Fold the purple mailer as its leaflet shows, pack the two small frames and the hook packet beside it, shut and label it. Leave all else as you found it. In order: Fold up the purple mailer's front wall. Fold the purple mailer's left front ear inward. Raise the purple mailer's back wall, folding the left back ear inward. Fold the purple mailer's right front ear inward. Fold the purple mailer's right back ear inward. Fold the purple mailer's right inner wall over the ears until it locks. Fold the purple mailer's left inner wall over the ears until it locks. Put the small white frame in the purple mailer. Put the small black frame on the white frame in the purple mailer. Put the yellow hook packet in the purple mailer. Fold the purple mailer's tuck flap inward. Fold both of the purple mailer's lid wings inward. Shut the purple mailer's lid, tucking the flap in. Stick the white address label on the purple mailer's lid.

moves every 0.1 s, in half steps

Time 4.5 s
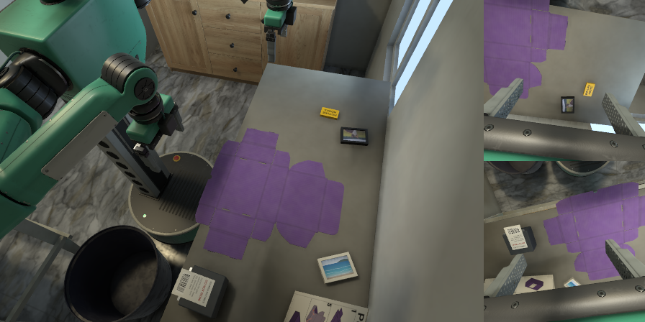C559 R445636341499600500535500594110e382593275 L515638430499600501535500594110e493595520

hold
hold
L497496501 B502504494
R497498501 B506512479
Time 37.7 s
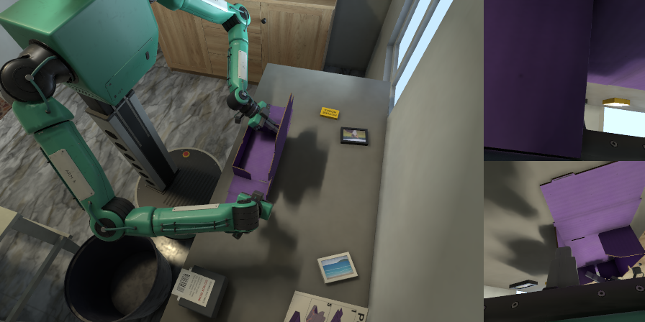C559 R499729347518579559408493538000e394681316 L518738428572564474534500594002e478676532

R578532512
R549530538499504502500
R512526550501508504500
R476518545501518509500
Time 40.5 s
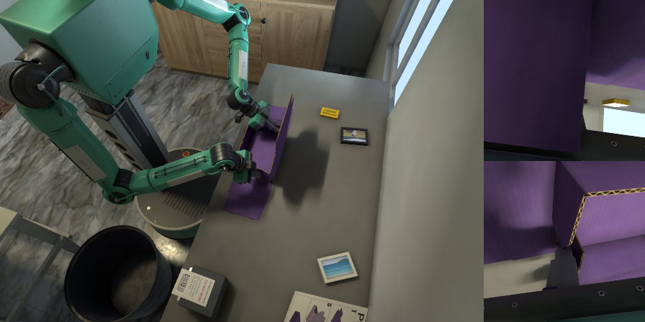C559 R494735373548586516508478597000e379706353 L518738428572565474534501594002e478676532

R442466432536498518500
R450468426536498519500 L501506503498500499500
R455472421536498519500 L501506503496500501500
R461480417536500518500 L501506504493498502500
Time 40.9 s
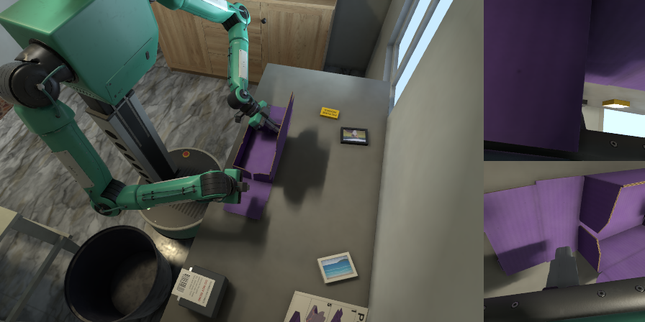C559 R484729358536585538511455589000e374703342 L518738428571565473534503594002e478676533

R463488415536500518500 L501506504491498501500
R465500416536498519500 L503506505491500503500
R469512417534498519500 L501506504491500503500
R477532424531500516500 L501506503493500502500
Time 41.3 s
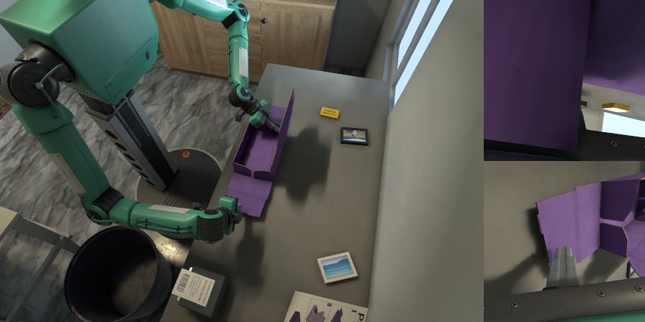C559 R478729342526578557517438576000e374699333 L518738429570564469534509594002e477675535

R482550436526500512500 L501506503493498502500
R490558459515500507500
R496556480505500504500
R499540496501500503500
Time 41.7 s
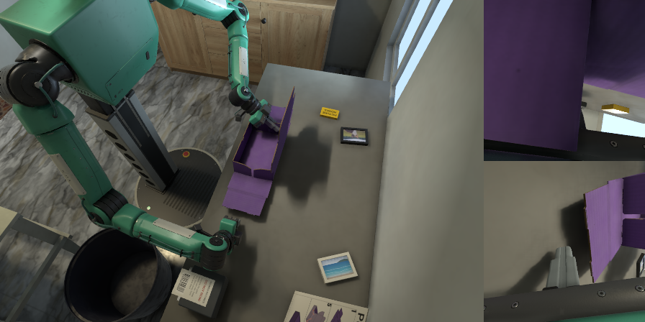C559 R475742332522571567522429567000e378697331 L518738429569564467533512594002e477674536

R499520502
hold
hold
hold
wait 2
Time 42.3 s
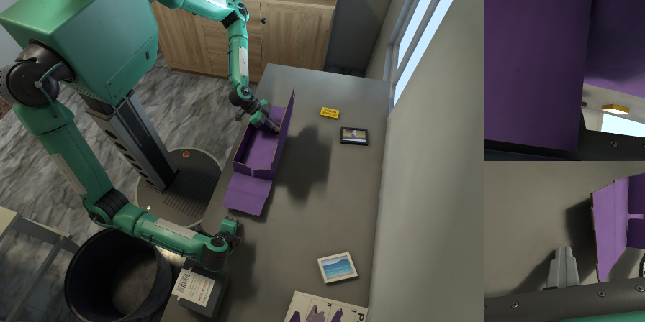C559 R475743332522571567522430568000e378697331 L519738429569564467533512594002e477674536

R501500503
hold
hold
hold
R500498508
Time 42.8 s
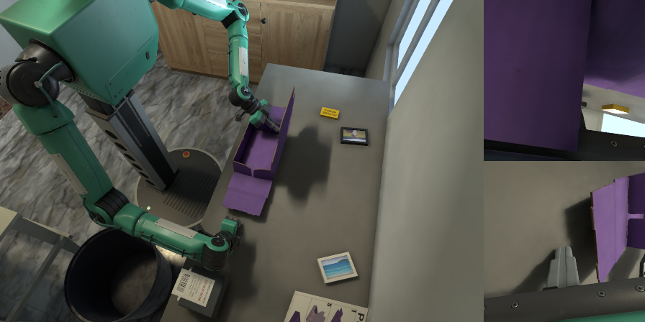C559 R476743332522571567522430568000e378697331 L519738429569564467533512594002e477674536

R503498518
R506500533
R510498543
R510494543 L500506500503500499500
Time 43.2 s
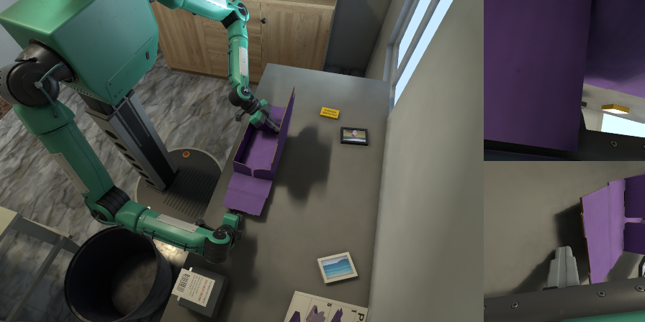C559 R477743337521571567522430568000e378699334 L519738429569564467533512594002e477675536

R510488536 L500506500505500497500
R508482528 L500506500507498498500
R506476521 L501506498509498497500
R506466521 L499506497512500495500
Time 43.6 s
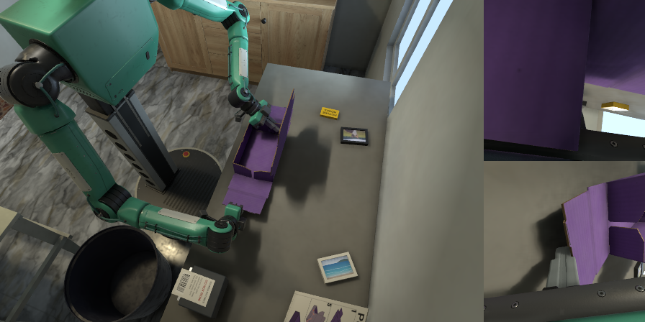C559 R479740344522571567522430568000e379700336 L518738429570565471533506594002e477675534

R507460525 L499508497509500497500
R508458530 L499508497507500498500
R508460530503500499514 L501508498505500497500
R509464532
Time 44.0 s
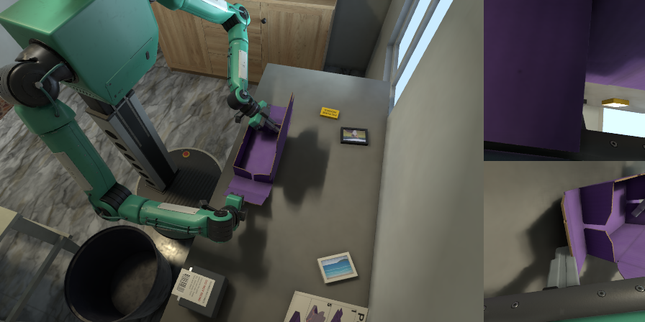C559 R480733349522571567522430568000e379700337 L518738428572565474533501594002e478676532

R510468535504500499530
R512476541504500499500
R512484541505500497516
R512492541507500498500
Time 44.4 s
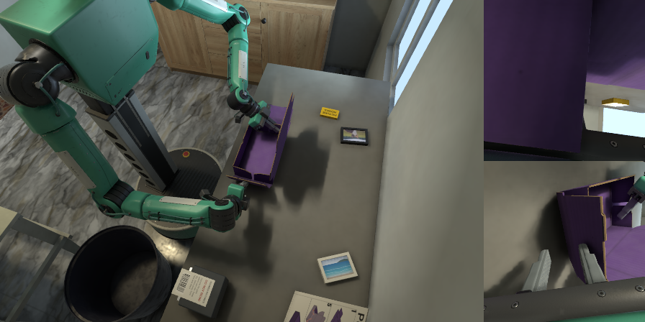C559 R483726357523569569521427565046e381701340 L518738428572565475533500594002e478676532

R514498544509500499515
R515506546509500497500
R516508549508502494509
R517508547504506495500
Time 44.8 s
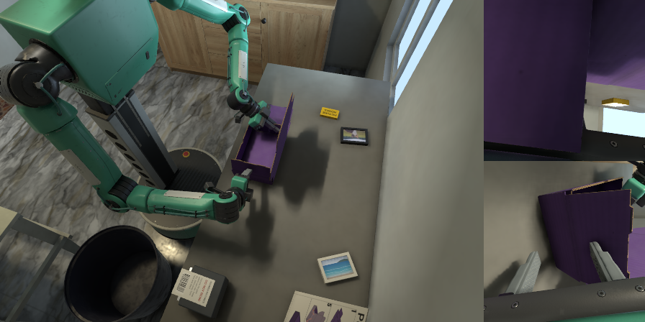C559 R486727367524563573520423560070e383703346 L518738428572565475533500594002e478676532

R519502546498510493493
R523500541490514491500
R524500537483516488491
R525500529476518489500
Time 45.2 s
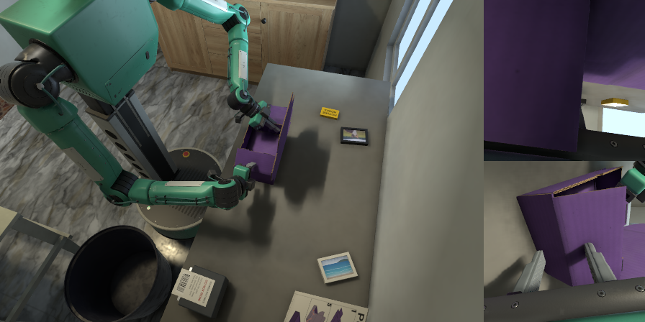C559 R491728375535566567520425563055e381705352 L519738428572565475533500594002e478676532

R521504521471518491500
R515508511466516494500
R513508506463512497497
R512510502461510498500
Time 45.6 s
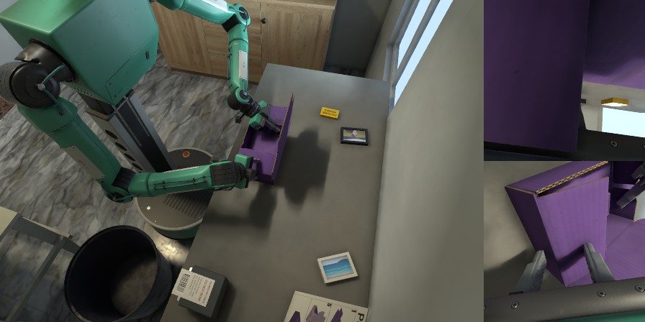C559 R494729378544577546524440576053e380706355 L519738428572565475533500594002e478676532

R511512499461510498496
R509514497459508496500
R508514494459508496496
R508514494460508494500
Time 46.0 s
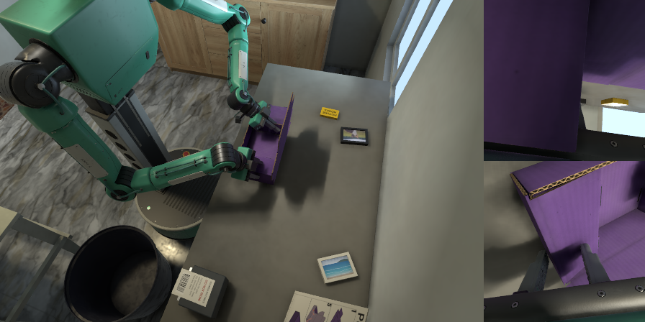C559 R496731378548585520528464589045e381706356 L519738428572565475533500594002e478676532

R509518492462508495491
R507522490463506493500
R507528490466504494497
R504532489471502497500
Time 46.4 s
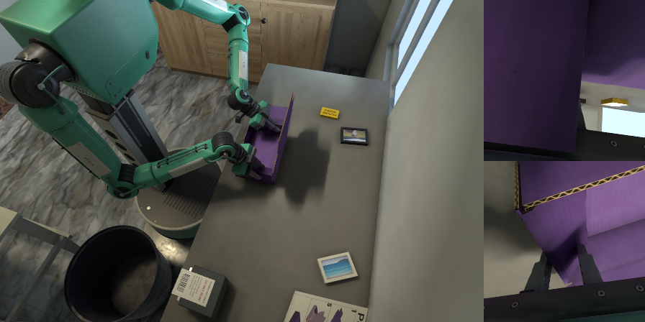C559 R498735377553585495531487594035e381707359 L519738429572565475533500594002e478676532

R501532490477500501500
R497526489482500503500
R495516490489500503490
R495504490
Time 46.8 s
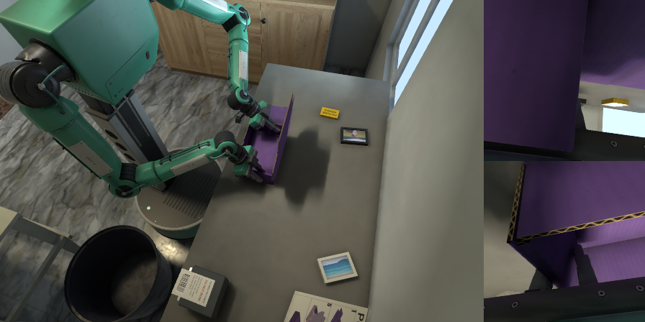C559 R498739375552584484531499595026e382707359 L519738428572565475533500594002e478676532

R495500490497500501490
R495496488497502501492
R495492488497502503490
R497490491
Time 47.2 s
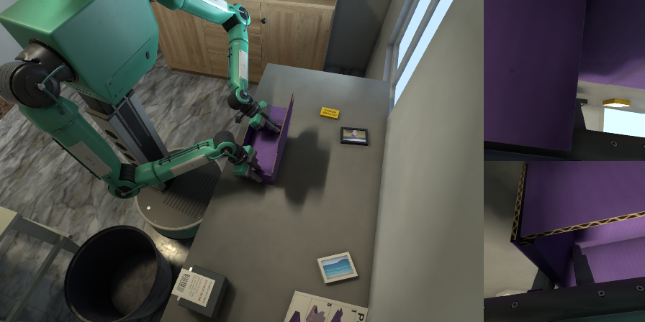C559 R498739375552584484530499595022e381707359 L518738428571565474534501594002e478676532

R496490492497502501490 L499508504
R496490492497502501490
R497490495497502501491
R497490495497500501492
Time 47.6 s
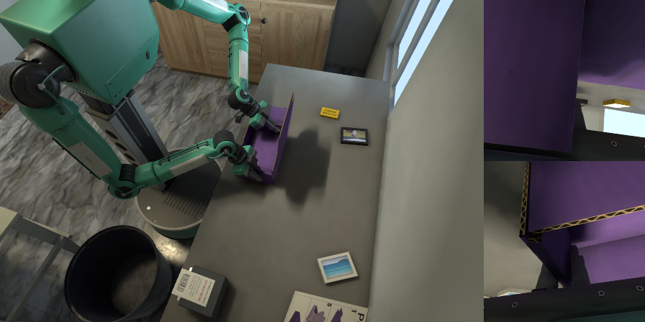C559 R498737374552584484531499595015e381707358 L518738428571565473534502594002e478676532

R499490497497500501493
R499494497497502501493
R498496499498502499494
R498496499500500500495
